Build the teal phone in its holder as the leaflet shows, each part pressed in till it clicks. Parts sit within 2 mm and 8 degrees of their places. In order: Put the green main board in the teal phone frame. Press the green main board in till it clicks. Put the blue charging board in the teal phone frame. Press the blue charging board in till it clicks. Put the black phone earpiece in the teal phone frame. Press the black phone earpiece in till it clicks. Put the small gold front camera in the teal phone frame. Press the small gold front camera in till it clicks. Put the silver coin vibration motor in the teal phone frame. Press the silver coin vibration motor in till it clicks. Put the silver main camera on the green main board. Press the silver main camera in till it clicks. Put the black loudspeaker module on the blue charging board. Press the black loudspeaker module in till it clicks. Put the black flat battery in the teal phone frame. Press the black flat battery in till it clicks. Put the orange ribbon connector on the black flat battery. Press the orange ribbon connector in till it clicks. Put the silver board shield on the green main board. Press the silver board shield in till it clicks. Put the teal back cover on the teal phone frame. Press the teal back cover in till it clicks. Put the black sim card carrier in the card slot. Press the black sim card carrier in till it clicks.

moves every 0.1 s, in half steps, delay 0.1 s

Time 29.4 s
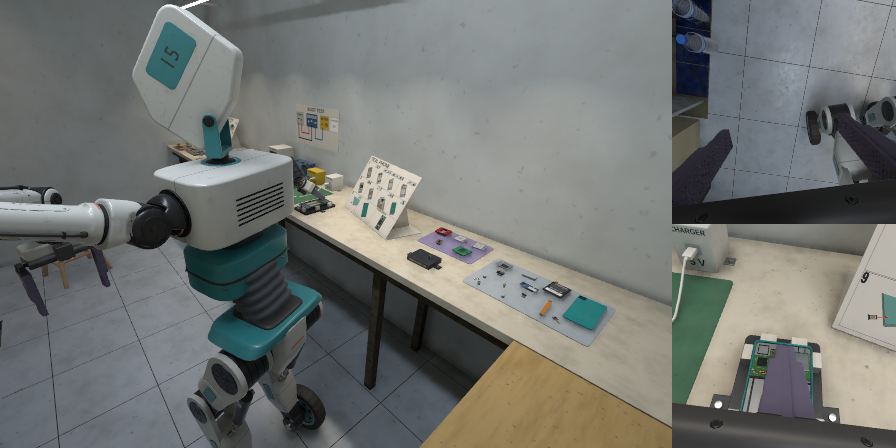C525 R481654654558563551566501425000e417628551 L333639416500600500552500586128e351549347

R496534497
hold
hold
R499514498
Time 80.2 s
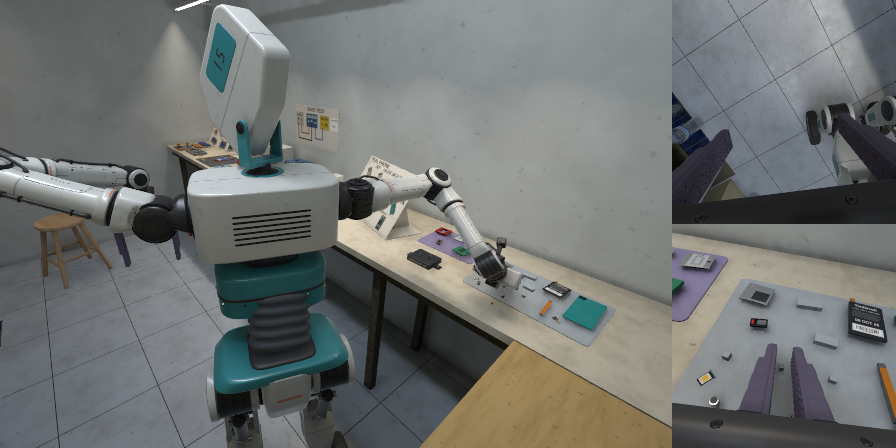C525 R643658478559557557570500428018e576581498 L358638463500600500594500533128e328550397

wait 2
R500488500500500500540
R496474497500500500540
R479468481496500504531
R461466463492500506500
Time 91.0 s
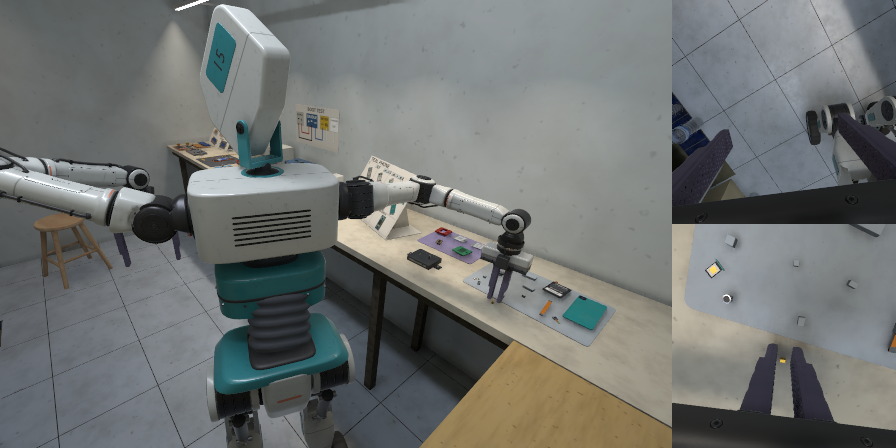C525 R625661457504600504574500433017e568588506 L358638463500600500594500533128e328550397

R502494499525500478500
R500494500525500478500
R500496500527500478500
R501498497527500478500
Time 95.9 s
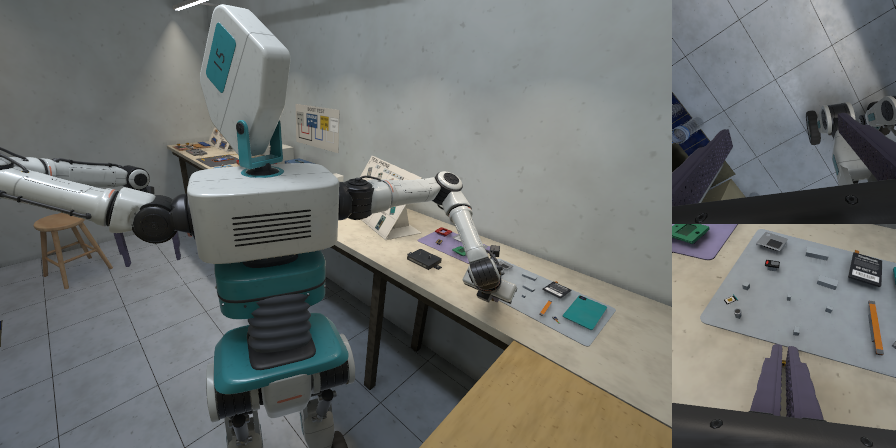C525 R625660457546573551574500433006e579581492 L358638463500600500594500533128e328550397

R501502502475500522508e468516548
R500504500475500522500
R500506500477500521500
R500504500477500521500
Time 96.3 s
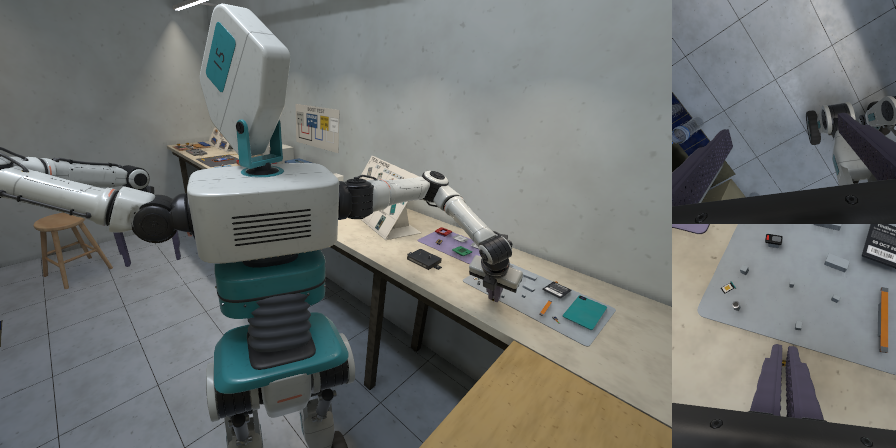C525 R625661457532588535574500433007e573584501 L358638463500600500594500533128e328550397

R501502502475500522500
R501504502475500522500
R500504500477500521500
R499502498483500515500
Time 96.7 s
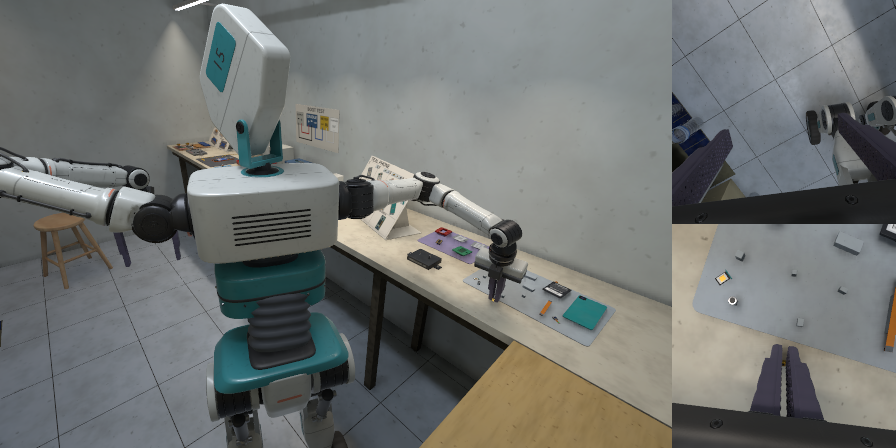C525 R625661458516597518574500433007e569586506 L358638463500600500594500533128e328550397

R500502500489500510500
R500506500
R498510501498500501500
R500510500
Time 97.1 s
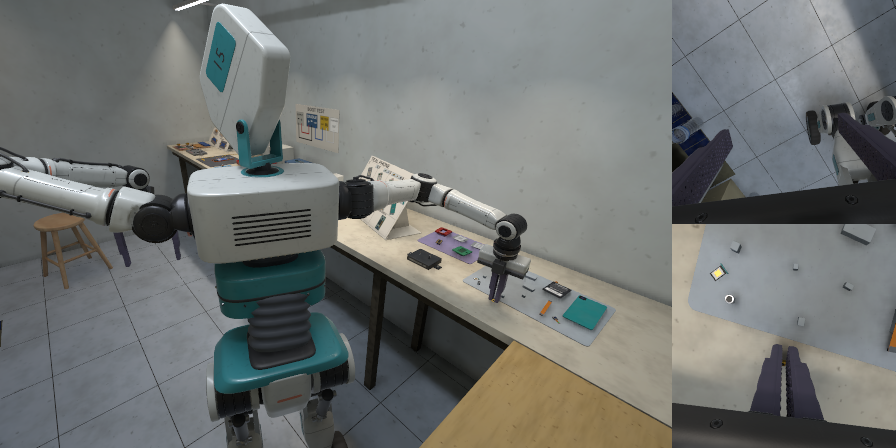C525 R625662457509599510574500433007e569587506 L358638463500600500594500533128e328550397

R500506500
R500504500
R500502500500500500512
hold
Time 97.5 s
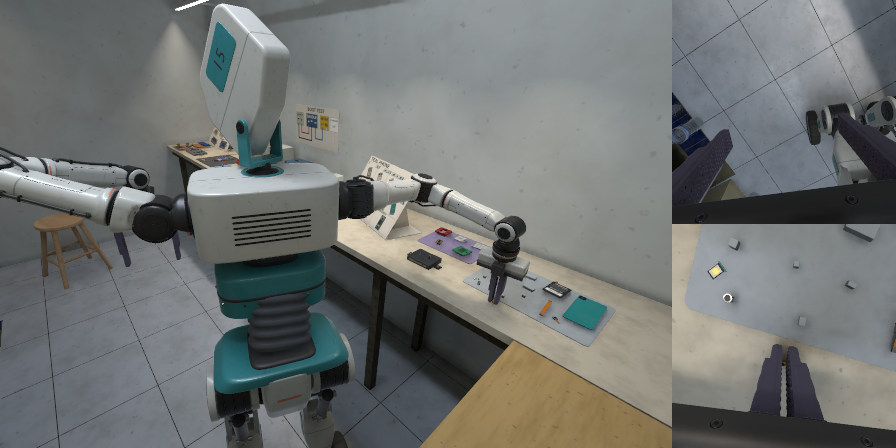C525 R625664457509599510574500433007e569587506 L358638463500600500594500533128e328550397

hold
hold
hold
hold
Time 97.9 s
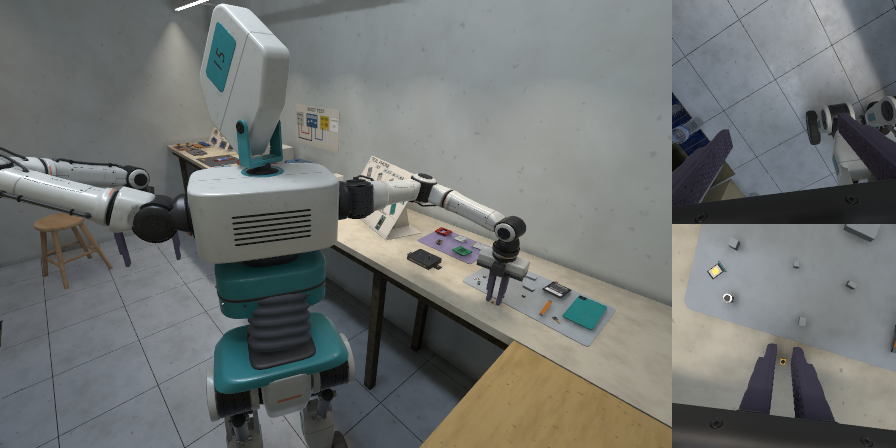C525 R625664457509599510574500433019e569587506 L358638463500600500594500533128e328550397

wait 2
R500480500502498499509
R500462500505498497500
R497466499514494488500
R497478499522490482500
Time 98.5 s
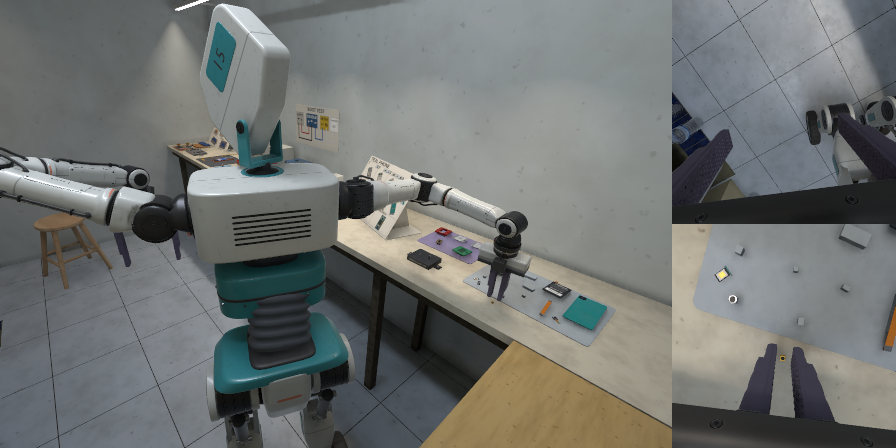C525 R625658457513598516576500435025e569586506 L358638463500600500594500533128e328550397

R499486498528490479500
R499488498529490478500
R499488498528488479500
R498490496528488479500
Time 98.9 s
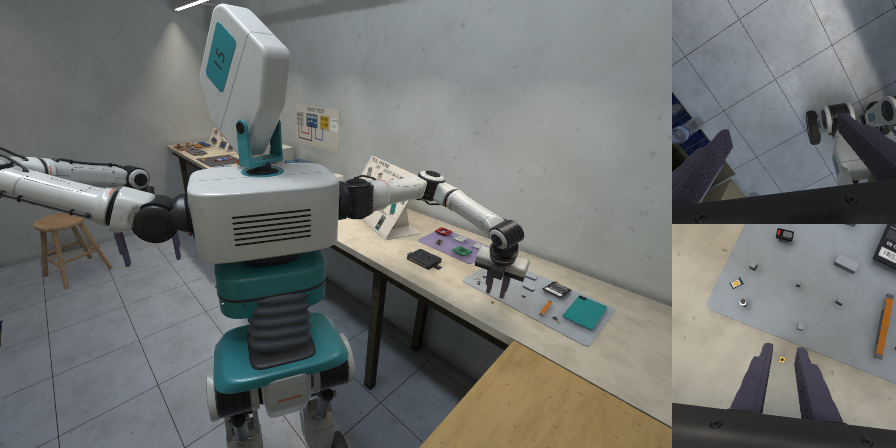C525 R624655457527589537581500441028e575583499 L358638463500600500594500533128e328550397

R496492497529490481500
R496496497528490484500
R498508496521492487500
R499518498511496495500
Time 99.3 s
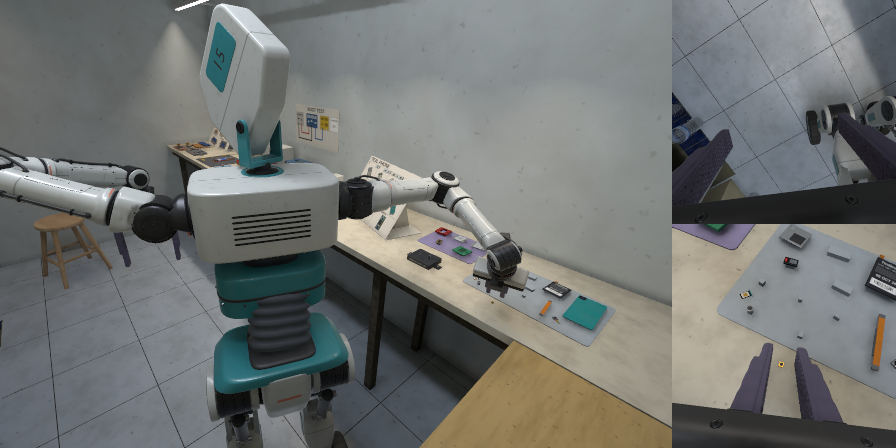C525 R624654456534576556585500447028e582581488 L358638463500600500594500533128e328550397

R499514503504500498500
R500506500
R500502500
hold
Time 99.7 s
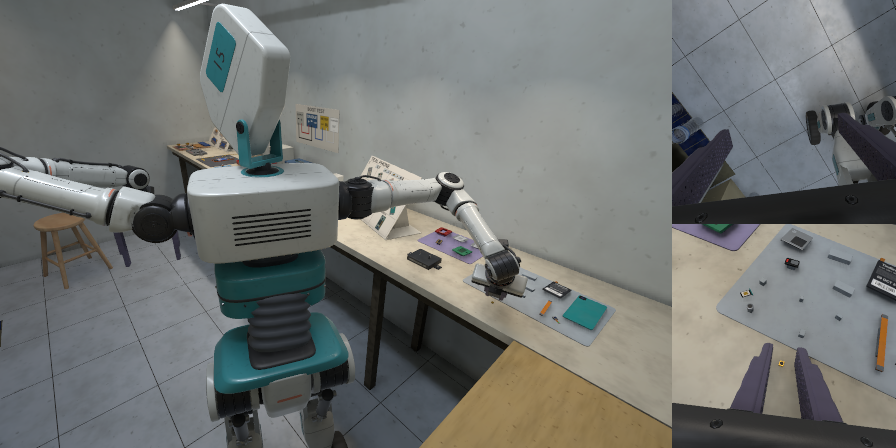C525 R624656457535574557585500448028e582581486 L358638463500600500594500533128e328550397

hold
hold
R504504503500514500497
R505510506500528500496
R505514506500532500500
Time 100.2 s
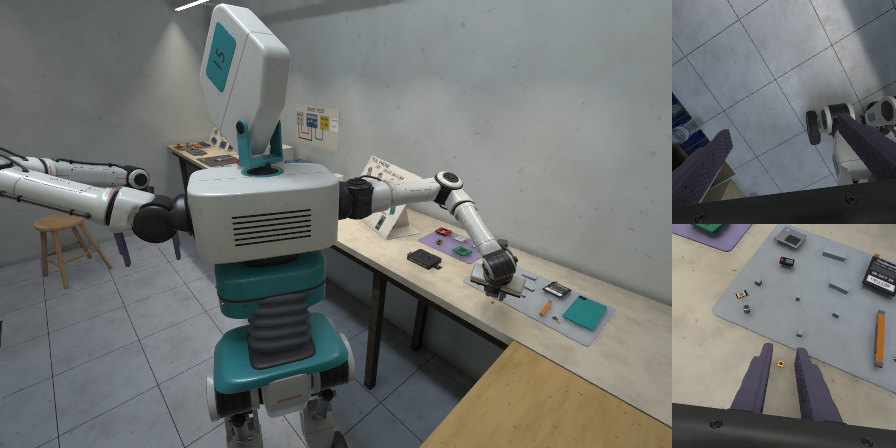C525 R624658457541574553579500439024e581581490 L358638463500600500594500533128e328550397

R504514504500530500497
R504514503500518500500
R503514501500506500497
R500512500
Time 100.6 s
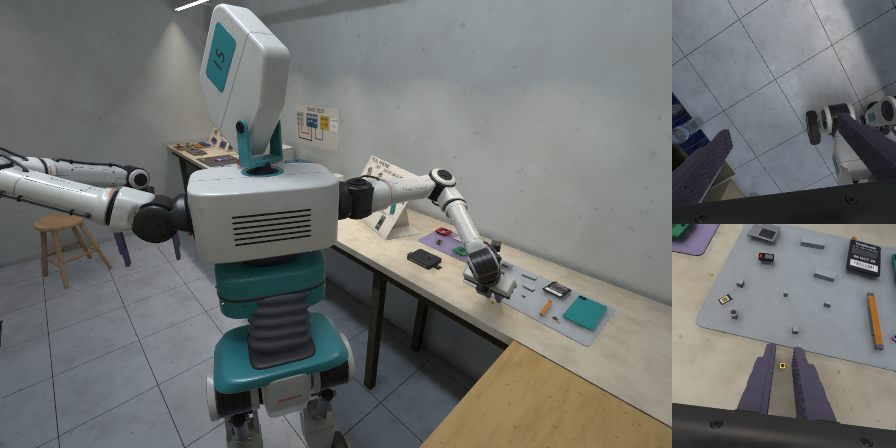C525 R625661458548574547569500428018e579580494 L358638463500600500594500533128e328550397

R500508500
R500504500
hold
hold
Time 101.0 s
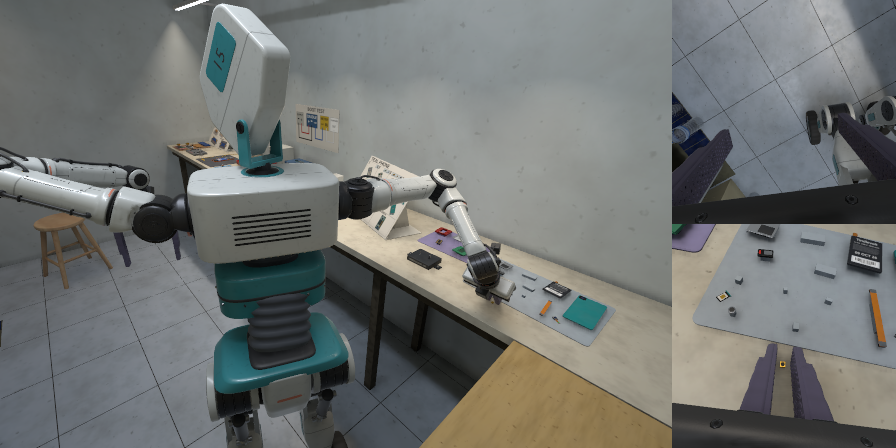C525 R625662458548574547569500428018e579580493 L358638463500600500594500533128e328550397

R500500500500500500497
R500500500500500500496
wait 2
R500500500500500500497
hold
R500500500500500500497
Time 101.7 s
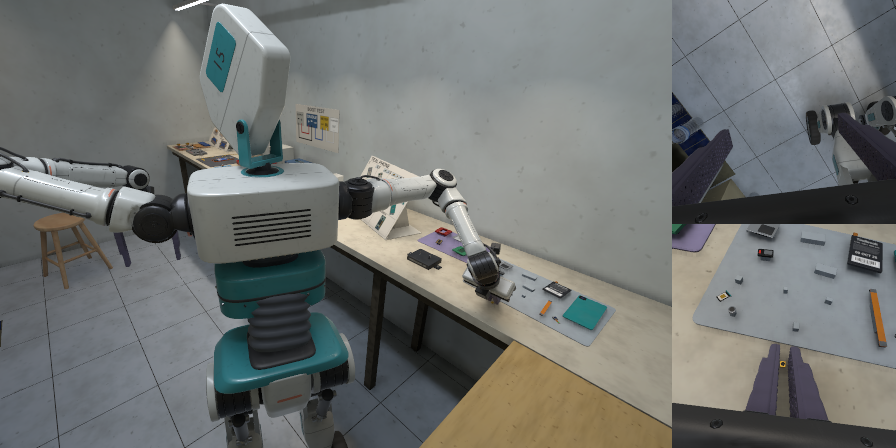C525 R625662458548574547569500428011e579580493 L358638463500600500594500533128e328550397

hold
R500500500498500501497
hold
R500500500500500500500
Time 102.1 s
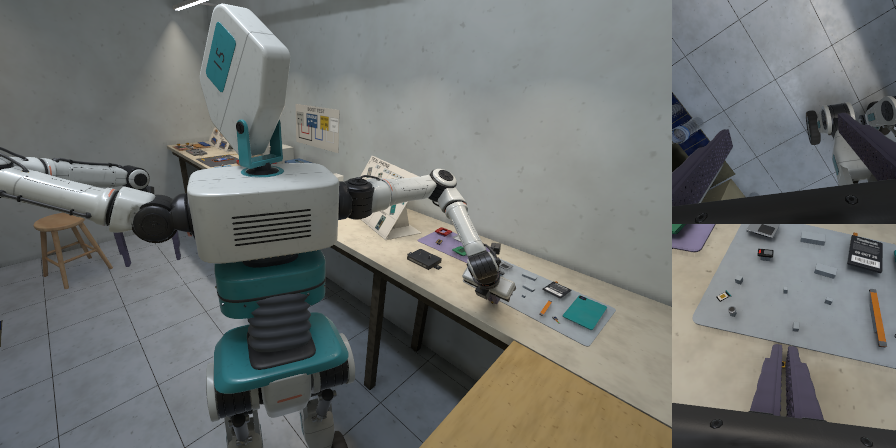C525 R625662458548575546569500428006e579580494 L358638463500600500594500533128e328550397

R500500500500500500508
hold
hold
hold
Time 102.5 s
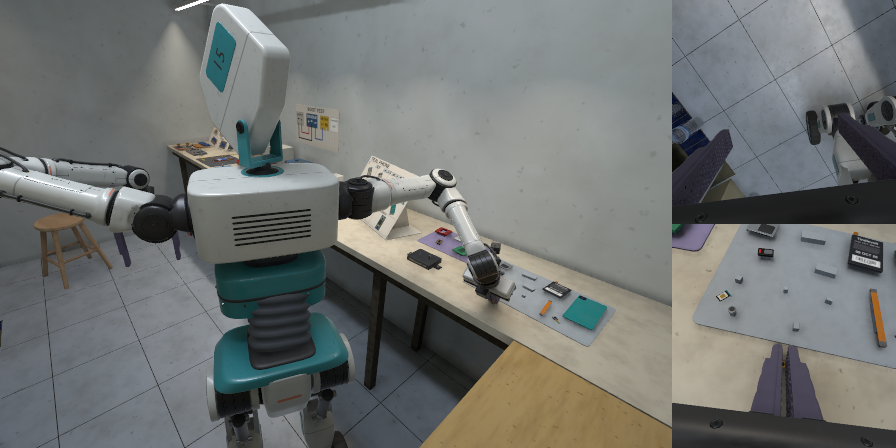C525 R625662458548575546569500428006e579580494 L358638463500600500594500533128e328550397

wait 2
R500480500
R500454500
R498426501
R498406501
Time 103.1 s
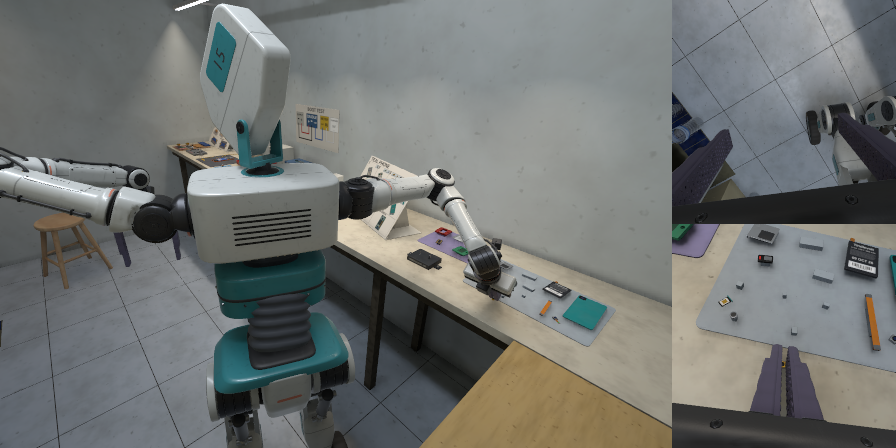C525 R625655458548575546569500428006e576580497 L358638463500600500594500533128e328550397

R498398501
R496396500501500502500
R479400499496504506500e490490516
R464406500490506512500e483476520 Le502498499
